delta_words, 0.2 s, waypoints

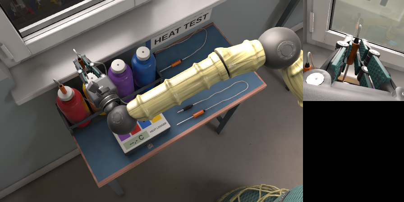R -220 812 484, -58 1 82, 82 -1 58, 16. Base. Camera 1195, 0 92 40, 100 0 0

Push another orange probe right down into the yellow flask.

R right 7 down 1 away 7 tipleft 1 close 15 B500500500
